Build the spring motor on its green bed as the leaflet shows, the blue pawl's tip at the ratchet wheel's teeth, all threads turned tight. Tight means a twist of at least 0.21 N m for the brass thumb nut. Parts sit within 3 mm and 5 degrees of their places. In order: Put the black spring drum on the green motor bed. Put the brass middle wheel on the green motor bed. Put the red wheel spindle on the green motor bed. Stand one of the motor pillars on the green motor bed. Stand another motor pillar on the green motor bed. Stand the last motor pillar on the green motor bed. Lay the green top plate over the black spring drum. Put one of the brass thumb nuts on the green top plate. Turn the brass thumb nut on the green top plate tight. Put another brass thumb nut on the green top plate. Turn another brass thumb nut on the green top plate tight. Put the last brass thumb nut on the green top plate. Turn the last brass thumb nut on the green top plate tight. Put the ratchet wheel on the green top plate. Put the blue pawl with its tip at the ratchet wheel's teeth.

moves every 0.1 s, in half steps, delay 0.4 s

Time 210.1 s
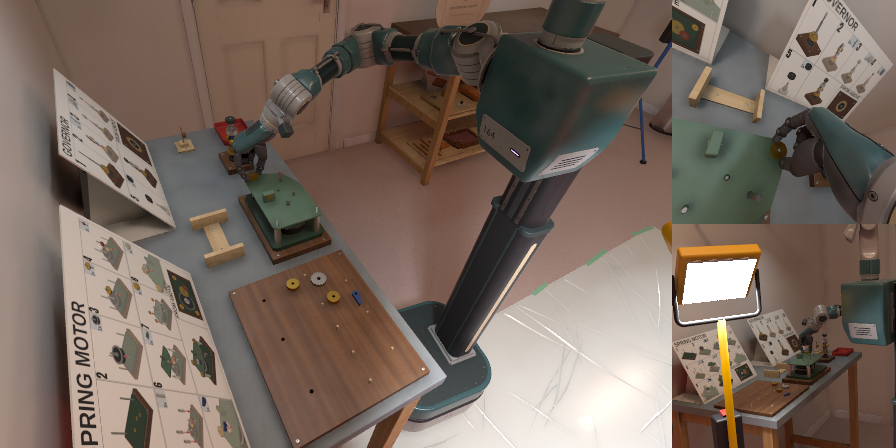C544 R457646437501600499401501485005t504533625i528561626m507545569r490542562l479540556e527589510

Rt510515496
Rt504500500i497500500
Rt502498500i499503500
Rt501495500i499505500
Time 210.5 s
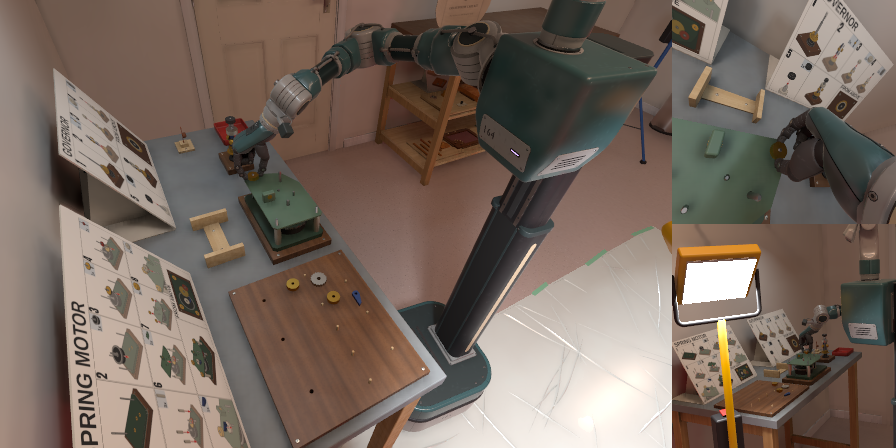C544 R457646437501600499401501485011t511528625i519564625m507545569r490542562l479540556e527589510

R503500497t499497499i502504499
Rt493499500i507501500
Rt486503500i513497500
Rt484507500i514493500
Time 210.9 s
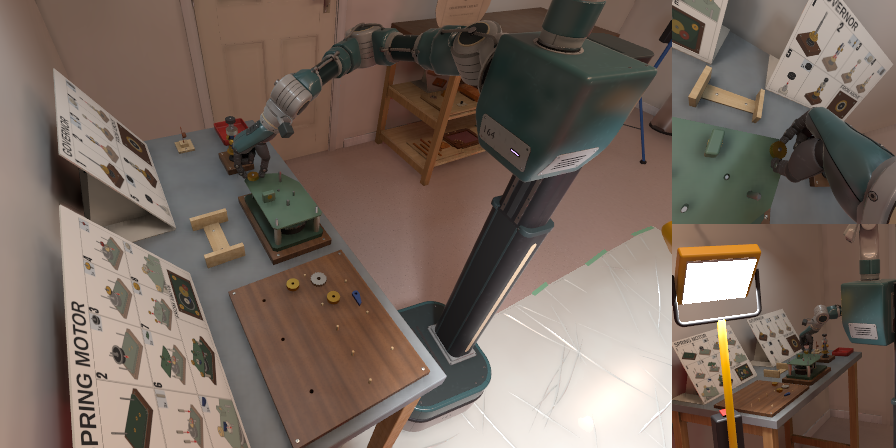C544 R457646437501600499401501485015t515526625i515567626m507545569r490542562l479540556e527589510

Rt490508500i510492500
Rt499510499i501490498
Rt508513499i495488497
Rt511514498i492486496
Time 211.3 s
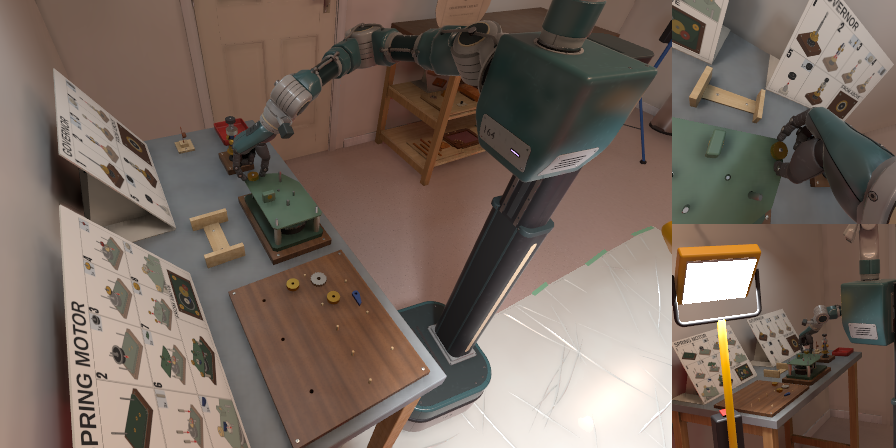C544 R457646437502600499401501485016t506525625i525568625m507545569r490542562l479540556e527589510

Rt512508499i494489497
Ri494490497
Rt512508498i494490496
Rt512509497i493489495
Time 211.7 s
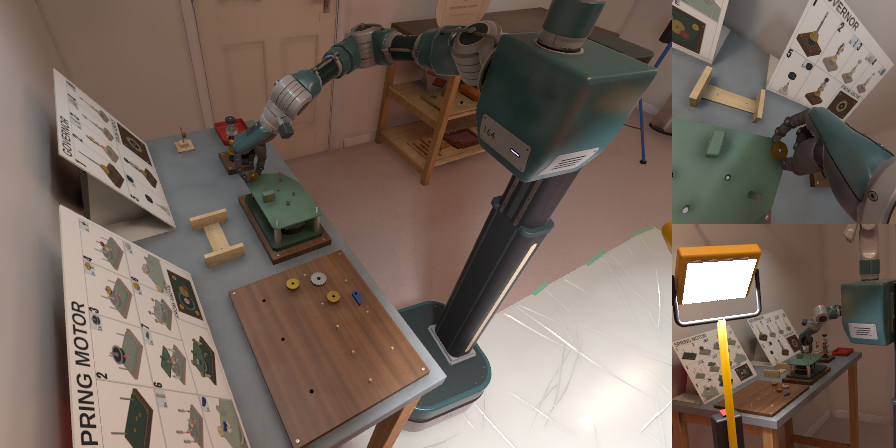C544 R457646437502600499401501485003t502534624i530559625m507545569r490542562l479540556e527589510

Rt512510497i493489495
Rt512511496i493488495
Rt512513496i494488495
Ri495487495
